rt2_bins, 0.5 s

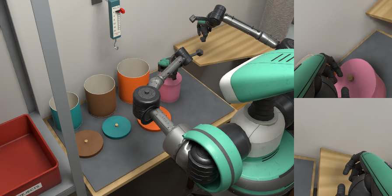R 599 -345 263, 4 -3 -100, 88 -48 5, 11, tips 17 29 106, 18 66 108, 6 43 74, -10 40 66, -22 39 60. L 569 -127 151, 5 -2 -100, -99 14 -5, 13, tips 17 -26 107, 17 -65 108, 7 -43 75, -10 -40 66, -21 -39 59. Base. Camera -295 696 1111, 57 -46 -68, -61 -79 3

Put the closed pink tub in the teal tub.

0 128 128 128 128 128 128 226 128 128 128 128 128 128 128 128 128 128 128 128 128 128 128 136 119 124 129 128 128 224 128 127 128 128 127 128 128 127 128 128 128 127 128 128 128 128 128 128
